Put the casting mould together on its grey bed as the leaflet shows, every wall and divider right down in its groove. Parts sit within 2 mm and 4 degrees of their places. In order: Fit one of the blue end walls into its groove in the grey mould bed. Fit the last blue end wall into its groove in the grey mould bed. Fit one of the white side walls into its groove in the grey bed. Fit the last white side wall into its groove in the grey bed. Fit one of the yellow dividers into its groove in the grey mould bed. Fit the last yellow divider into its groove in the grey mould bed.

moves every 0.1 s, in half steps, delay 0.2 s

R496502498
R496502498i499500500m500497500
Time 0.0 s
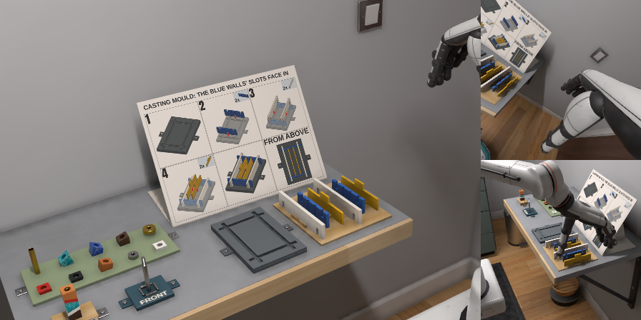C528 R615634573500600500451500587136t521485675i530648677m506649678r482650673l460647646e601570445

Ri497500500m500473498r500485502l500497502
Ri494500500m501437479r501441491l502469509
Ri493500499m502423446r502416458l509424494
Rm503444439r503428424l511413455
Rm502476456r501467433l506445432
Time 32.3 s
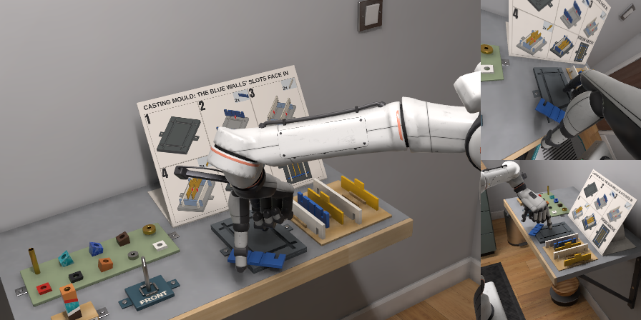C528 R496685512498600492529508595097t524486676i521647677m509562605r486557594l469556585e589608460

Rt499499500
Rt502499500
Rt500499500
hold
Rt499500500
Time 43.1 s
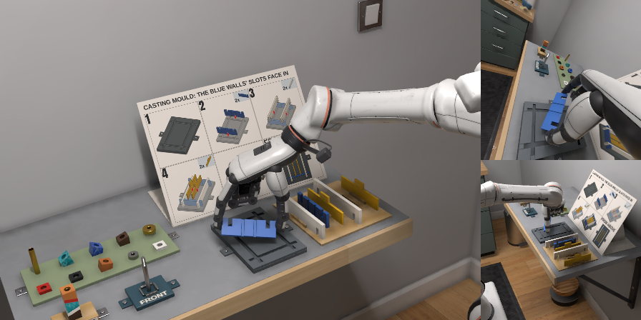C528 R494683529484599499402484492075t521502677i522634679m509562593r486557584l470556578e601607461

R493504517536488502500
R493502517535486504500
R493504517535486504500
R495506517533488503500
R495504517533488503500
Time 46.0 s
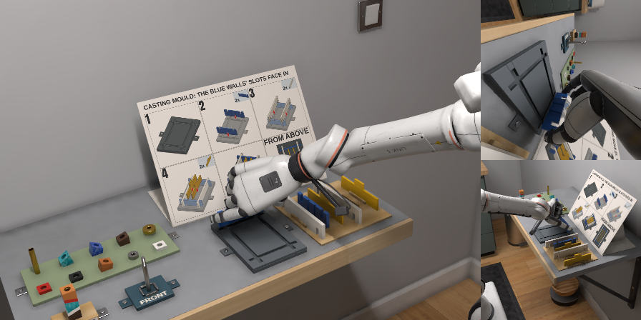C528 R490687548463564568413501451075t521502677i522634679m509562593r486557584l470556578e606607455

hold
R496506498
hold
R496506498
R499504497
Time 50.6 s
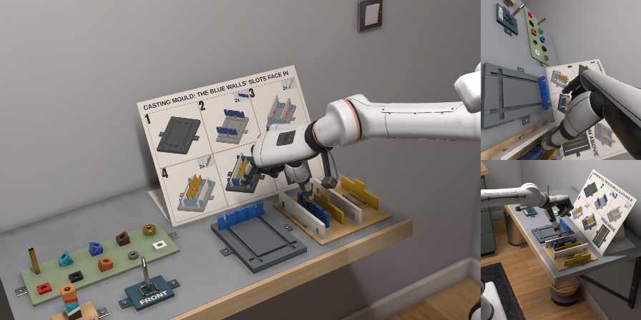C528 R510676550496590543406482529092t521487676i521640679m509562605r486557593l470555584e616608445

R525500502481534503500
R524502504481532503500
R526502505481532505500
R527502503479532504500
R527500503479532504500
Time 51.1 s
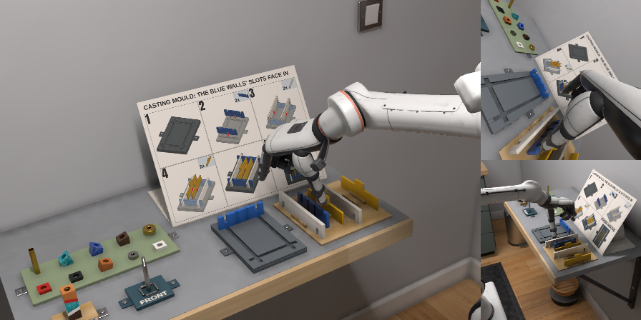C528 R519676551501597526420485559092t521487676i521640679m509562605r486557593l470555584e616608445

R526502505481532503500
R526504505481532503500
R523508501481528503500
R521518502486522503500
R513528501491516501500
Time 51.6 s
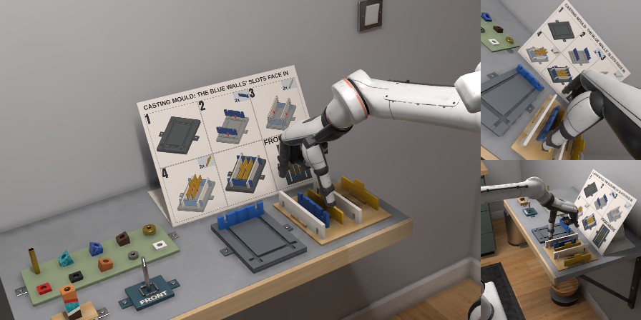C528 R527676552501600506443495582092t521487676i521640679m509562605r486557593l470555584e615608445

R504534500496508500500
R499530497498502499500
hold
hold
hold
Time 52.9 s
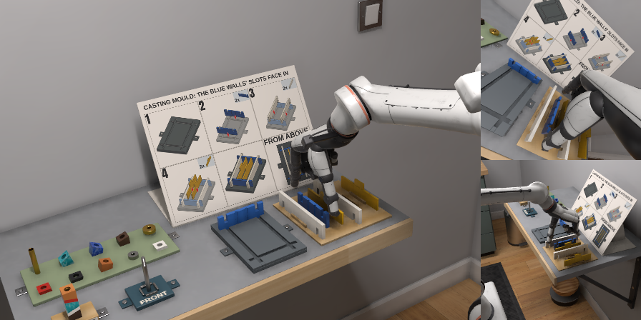C528 R530683552500600500451500587092t521487676i521640679m509562605r486557593l470555584e614608446

R497520497
hold
hold
hold
hold
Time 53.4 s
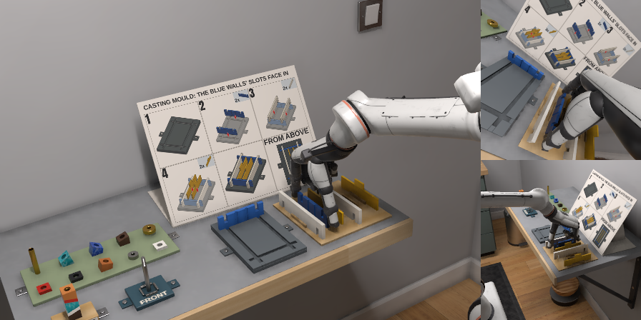C528 R530689552500600500451500587092t521487676i521640679m509562605r486557593l470555584e613608447

Rt500508500i500499499
Rt500513500i500493499
Rt500513500i500493499
Rt500505500i500495498
Rt500504501i500504500
Rt500510501i500496502m500500497r500500497l500501498
Rt500517501i500488503m500499495r500500496l501501496
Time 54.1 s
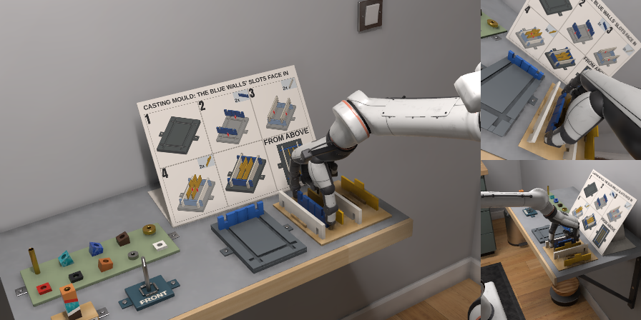C528 R530689552500600500451500587078t522498676i521633678m509562605r486557593l470555584e613608447

Rt500515501i500483503r500500496
Rt501516501i501481502m500500495r500500496l501501496
Rm500500495r500500496l501501497
Ri501483501r500501496l501501497
Rt500518500i500485501m500500496r500501496l500501497
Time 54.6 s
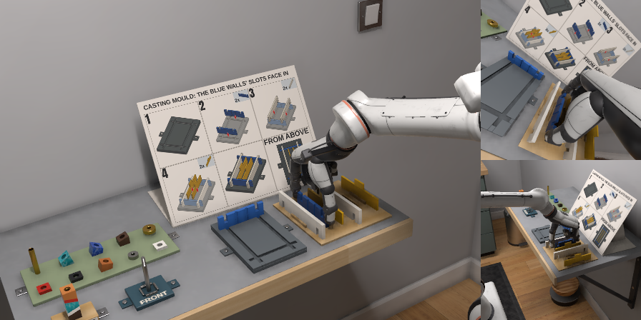C528 R530689552500600500451500587074t521502677i521634679m509561600r486557589l470556580e613608447

Rm500500496r500501496l500501497
Rt500518501l501499501
Ri501484502
hold
Rl501499502
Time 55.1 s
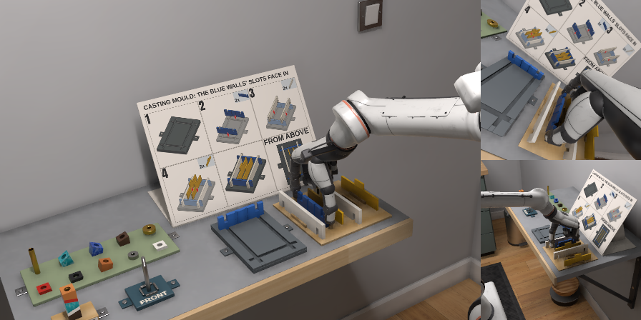C528 R530689552500600500451500587074t521502677i521634679m509561593r486558583l470557576e613608447

hold
Ri500483502
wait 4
R499488497
R499470497
R496450498
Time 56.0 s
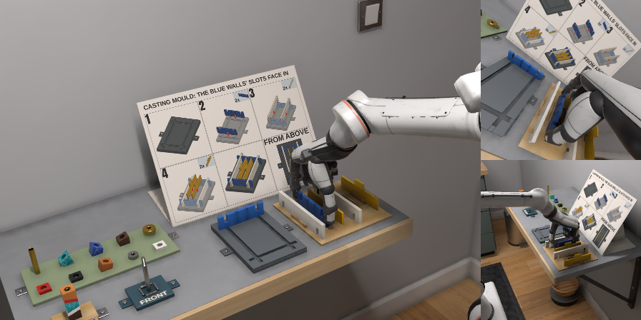C528 R530688552500600500451500587074t521502677i521634679m509561592r486558583l470556578e613608447

R495444496
R492450492500508500500
R488466486498516499500
R481482479498526499500
R479496474499532497500
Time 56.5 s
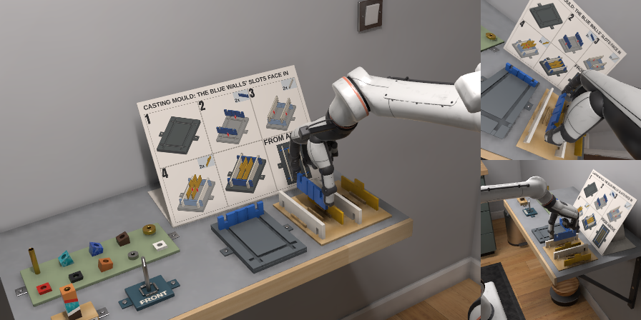C528 R529676551500600500455499589074t521502677i521634679m509561592r486558583l470556578e614608445

R478504471499536497500
R475504472500536500500
R475504472500536500500
R478504471499536497500
R478504471499536497500
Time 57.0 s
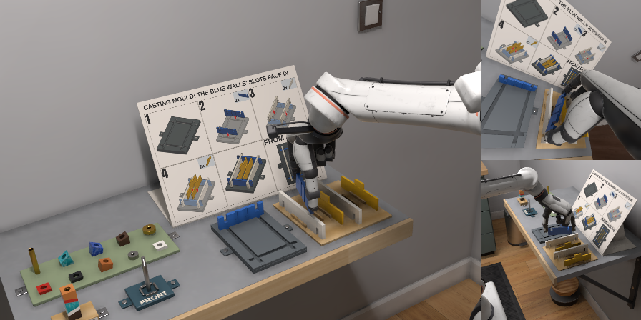C528 R524674544499600501488499599074t521502677i521634679m509561592r486558583l470556578e614608450

R476504470498536499500
R478506471498536499500
R477504473499536497500
R475504472497536497500
R476506470496536498500
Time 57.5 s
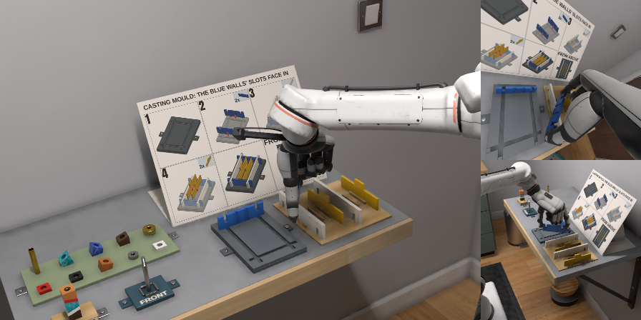C528 R519674537499600501523499597074t521502677i521634679m509561592r486558583l470556578e606607456

R478506471498536499500
R478506471498536499500
R477504473496536498500
R477504473496536498500
R477504473498536499500
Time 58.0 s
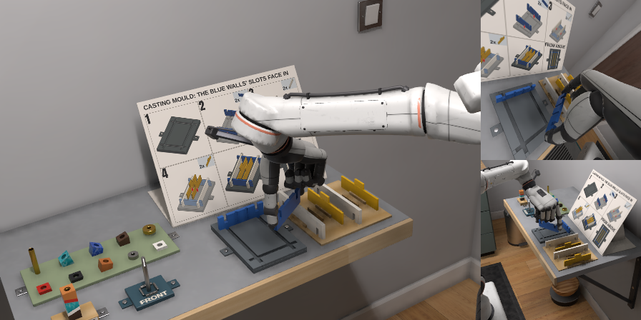C528 R513674529499600501554500584074t521502677i521634679m509561592r486558583l470556578e593608461

R477506473498536499500
R477506473496538498500
R479506474496536498500
R480512476499530497500
R483520480499524497500
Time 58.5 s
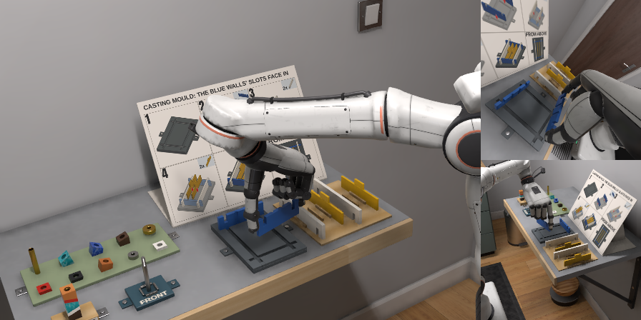C528 R508674522499600501580501560074t521502677i521634679m509561592r486558583l470556578e580611464

R488538486498516499500
R494550493497510501500
R497548497
R498536499
R499520497
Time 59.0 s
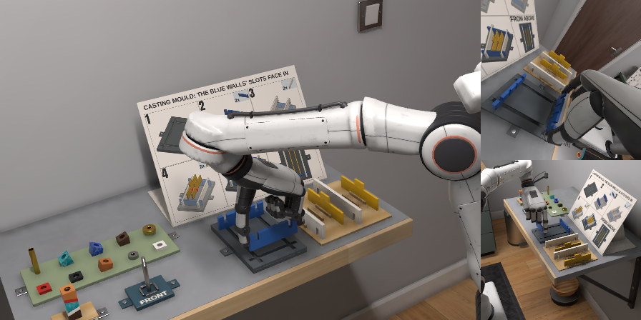C528 R506684519499600501588500548074t521502677i521634679m509561592r486558583l470556578e574613466

hold
hold
hold
hold
hold
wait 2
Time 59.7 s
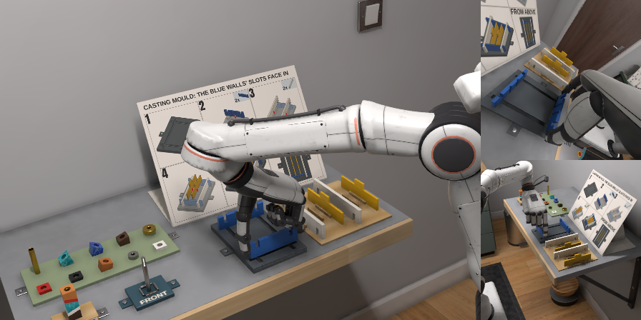C528 R506686519499600500587501549074t521502677i521634679m509561592r486558583l470556578e574613466

hold
R497500501
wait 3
R496502498499500497500
R496504500497500497500
R495504502496500498500
R497504501
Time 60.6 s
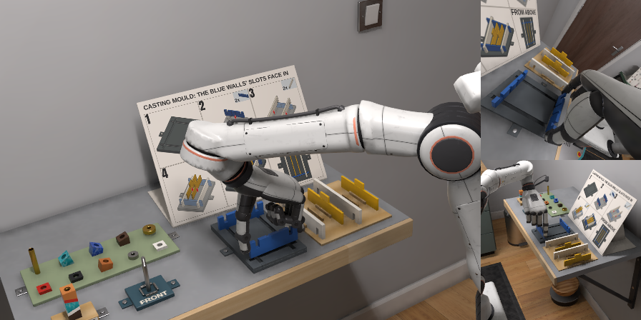C528 R505686519500600499587500549074t521502677i521634679m509561592r486558583l470556578e573613467

R496506498
R496508498
R498508499
hold
R498504499
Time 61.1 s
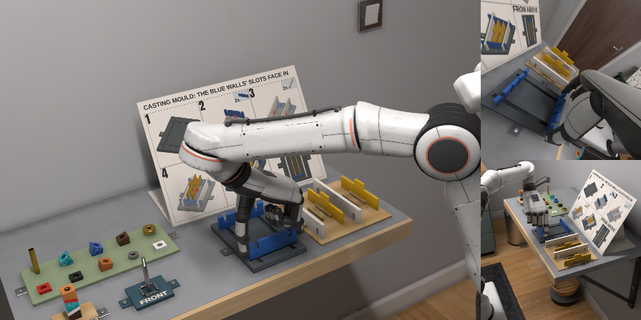C528 R505687519500600498587501549074t521502677i521634679m509561592r486558583l470556578e573613467

hold
R497504497
R498502499
R498500499
hold
hold
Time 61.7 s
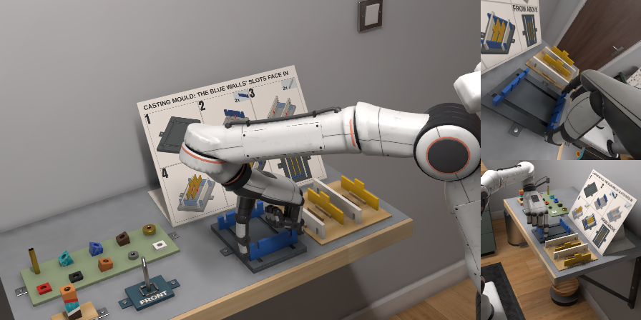C528 R505688519500600498587501549074t521502677i521634679m509561592r486558583l470556578e573613467

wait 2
R496502498
R497502497499500497500
hold
R496502498
R496502498499500502500
hold
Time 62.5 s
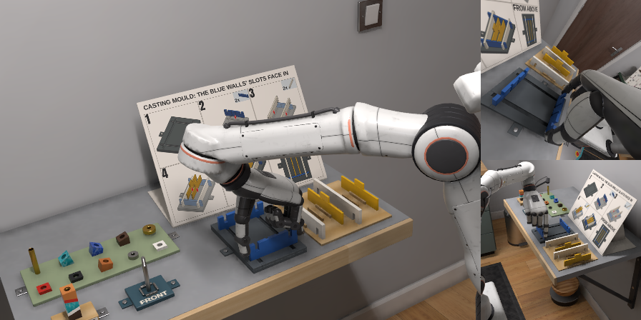C528 R505688519501600498587500549074t521502677i521634679m509561592r486558583l470556578e572614467

R498504499499500502500
R498504499
R498504499
R498504499
R498506499
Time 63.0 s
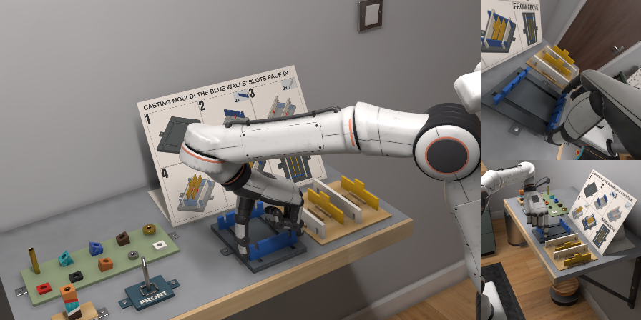C528 R505688519500600497587501549074t521502677i521634679m509561592r486558583l470556578e572613467

R499506497
hold
hold
R496504498
hold
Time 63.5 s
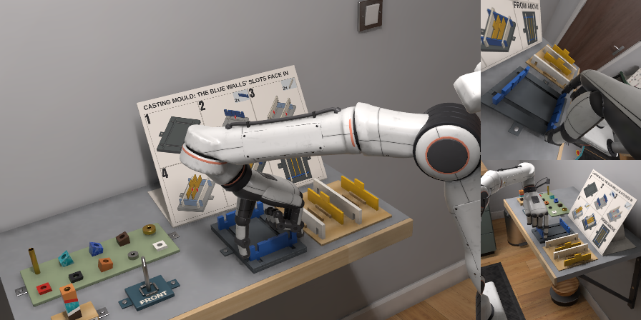C528 R505689519500600497587501549074t521502677i521634679m509561592r486558583l470556578e572613467

R499502497
R498502499
hold
hold
hold
hold
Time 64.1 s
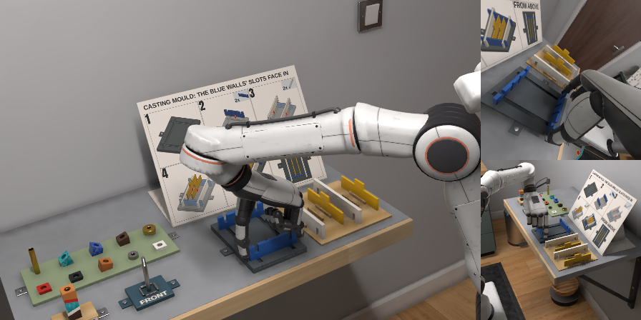C528 R505689519500600497587501549074t521502677i521634679m509561592r486558583l470556578e572613467

Rt500514501i500487502l500499501
Rt500505501i500495501
Rt500499500i500501500l500501500
Rt500499500l501501500
Rt500499500i500502500
Rt500498500i500502500
Rt500494500i500505500m500500501r500499501
Rt500488499i500509498m500500507r500498504l500500502
Ri501508498m500500509r500497505
Ri501504499m500500509r500497505l501499503
Rm500501506r500500503l500500502
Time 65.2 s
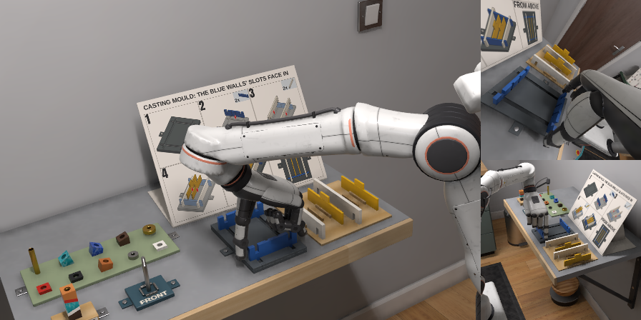C528 R505689519500600497587501549093t521489676i521646677m509561598r486556586l469556580e572613467

Rr500500503l500500503
R498500499m500501502
R498490499r500500503l501500502
R496478498
R496462498r499501502
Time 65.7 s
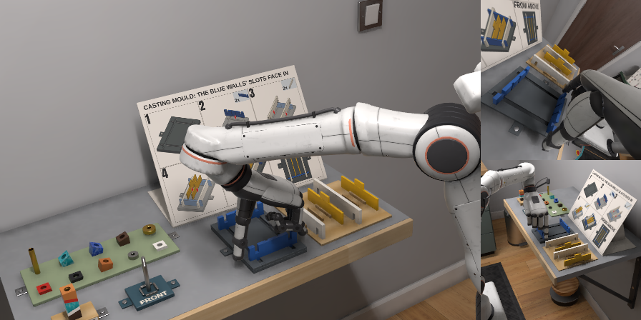C528 R505688519500600497587501549094t521487676i522644678m509562605r487556591l470556584e573613467

R498450499
R499454497r499501501
R498468499r500501501
R496484498
hold
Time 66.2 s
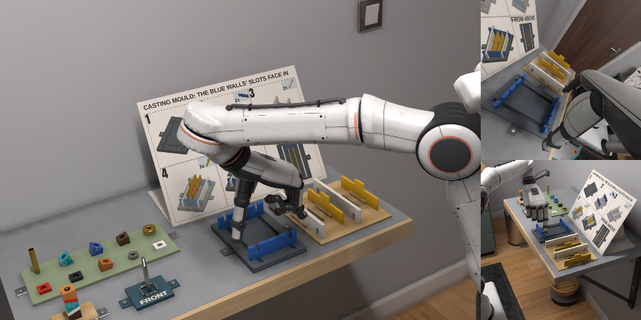C528 R505677519499600497587502549094t521487676i522644678m509562605r486556593l470556584e573613467

hold
hold
hold
Ri501502499m499500505
Rt500499500i505503500m498505529
Rt500498499i509505499m498535560
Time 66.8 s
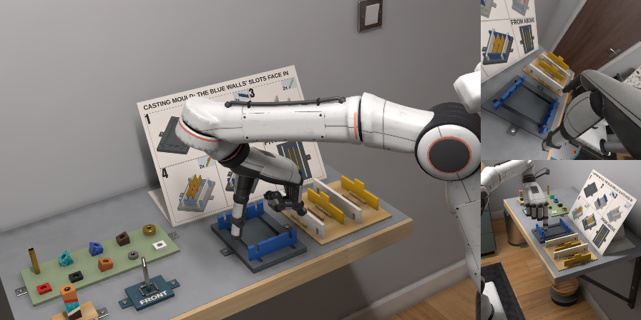C528 R505676519500600497587501549094t521487676i522643678m509562606r486557594l470556584e573613467

Rt500497499i509506498m500568563
Ri507503499m502579541
Rm502545513
Rm501525501
hold
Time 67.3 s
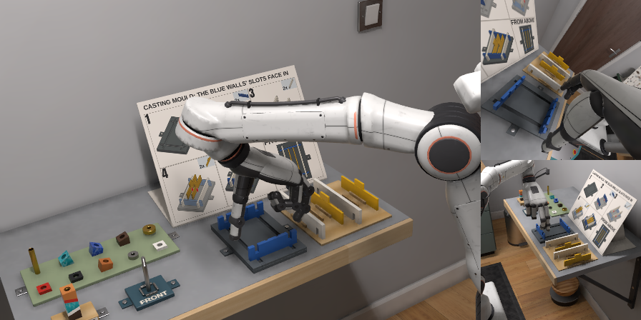C528 R505676519500600497587501549136t521484675i533649677m509640678r486557594l470556584e573613467

hold
hold
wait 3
R511502511t500511502i500490502m500494500
R528502525t500517502i500484502m500489500
R548502540t500516501i500485501m500488500
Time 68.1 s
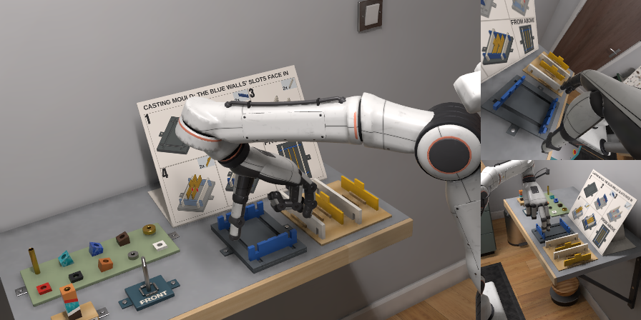C528 R505676519500600497587501549136t521484675i534648677m509649678r486557594l470556584e574613467

R563502551t500511500i500490500m500488500
R573504557503500499500t500510499i500491499m500488500
R574502560t500513500i500490500m500488500
R574502562t500513500i500489500m500488500
R574502560503500497500t500512500i500488500m500488500
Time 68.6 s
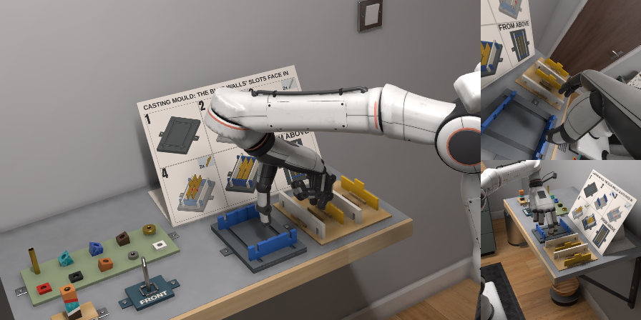C528 R521677532499600497587502549100t521507676i533627678m509629678r486557594l470556584e585609467

R574502560t500510500i500489500m500488500
R574504560505500498500t500509500i500488500m500488500
R566508554t500509500i500488500m500488500
R554512542t500509500i500488500m500488500
R534518528t500509500i500487500m500488500
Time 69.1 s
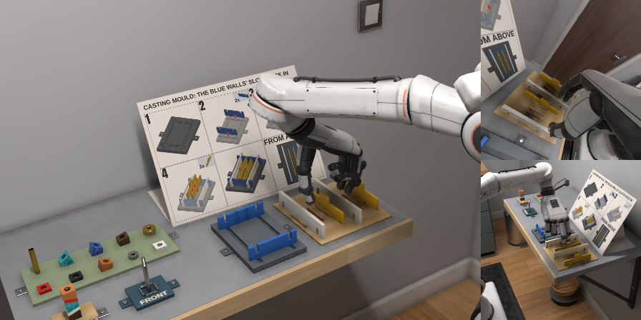C528 R539678548500600498587501549067t521523677i533611678m509612678r486557594l470556584e593608465

R516522513t500509500i500488500m500488500
R507514505t500509500i500487500m500488500
R500506500t500510500i500494500m500488500
Rt500510500i500494500m500495500
Rt500505500i500498500
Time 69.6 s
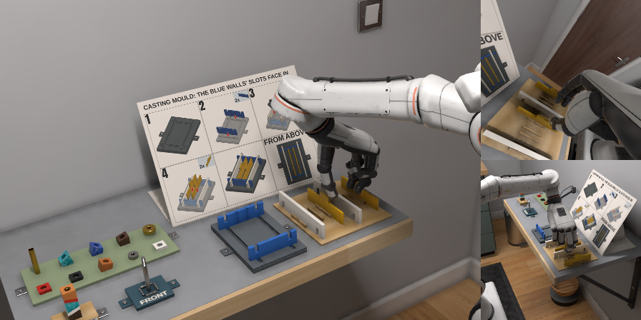C528 R548682555500600499587500549031t521538677i534589678m509591678r486557594l470556584e595608465

Rt501502499i500495499m500498499r500500499
Rt500501500i500499500m500497500r500501500
Rt500503499i500498499m500499499
Rt501509498i499496499m500497499r500501497l500500498
Rt500501500i500501500m500499500r500499500l500500501
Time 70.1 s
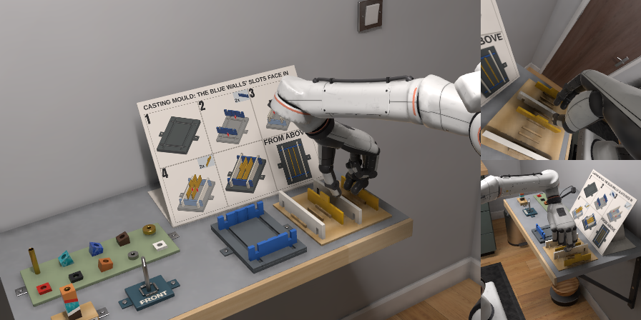C528 R548682555500600500587500549018t521545676i534584678m509585678r486557593l470556584e595608465

Rt500501500i500500501r500499500l500500501
R498504499t500505499i500498499m500497499r500500498l500500498
R498516499t500499501i500501500m500501500r500500501l501500500
R497528497
R497532497
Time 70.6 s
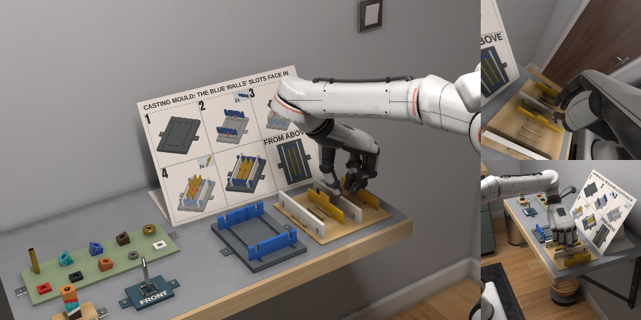C528 R548682555500600500587500549009t522552675i533581677m509583677r486557592l469556583e595608465

R496528498l500500501
R498516499
hold
hold
hold
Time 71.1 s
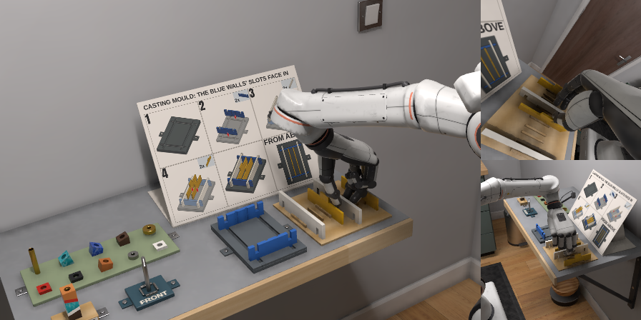C528 R548688555500600500587500549015t522548677i533584678m509585677r486557594l470555585e594608466

R497502497t500503500i500498500m500498500
Rt500505500i500496500m500496500
R497502497i500496500
R497502497t500505500i500495500m500496500
Rt500504500i500495500m500496500
Rt499500500i500498500m500496500
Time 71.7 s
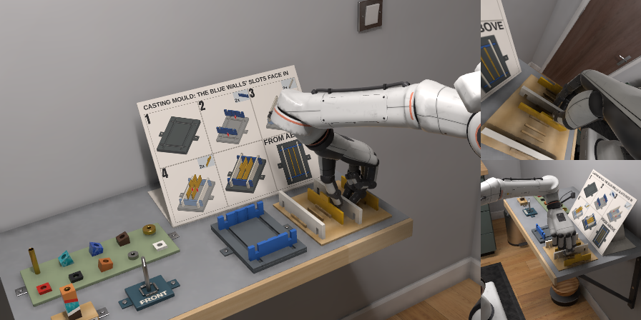C528 R548688555500600500587500549007t522552677i533581678m509581677r486557594l470555585e594608465

Rt500506498i499497499m500498499l500500499
Rt501520493i498492497m499494497r500501497l500501497
Rt503532487i497487494m499489493r500500496l501500496
Rt504533486i497485494m499486493r500500496l501501496
Rr500500497l503497499
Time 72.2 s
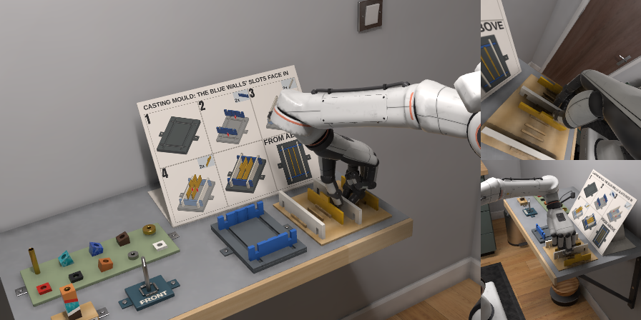C528 R548688554500600500587500549003t521555676i533579678m509579678r486557592l469556583e594608465

Ri497484494m499486493
hold
Rl502498502
Rl502498502
Rl502498502
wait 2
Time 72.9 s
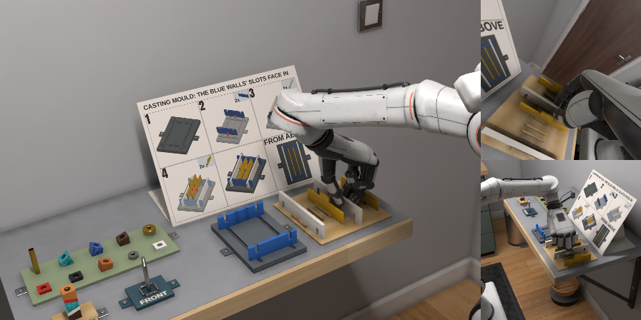C528 R548688554500600500587500549002t522556676i533579678m509579677r486557589l473551583e594608465

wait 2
R498486499
R498468499
R498448499
R496438498
R488444493
R474458485
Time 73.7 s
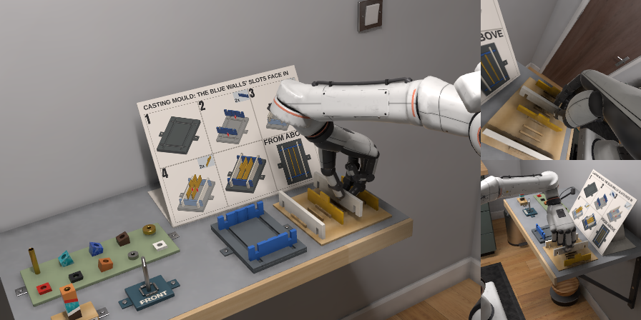C528 R548680554500600500587500549002t522556676i533579678m509579677r486557589l473551583e595608465

R449476472501500498500
R426490460502500496500
R414500452502500496500
R408504450502500496500
R405504448
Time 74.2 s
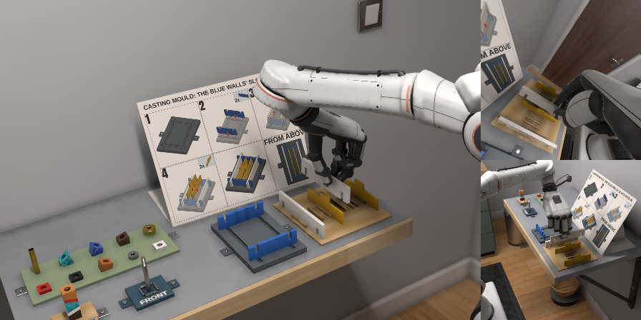C528 R536671548502600501587498549002t522556676i533579678m509579677r486557589l473551583e589609467

R408504450499500497500
R418510457
R434518465500498500500
R457524478
R477524488
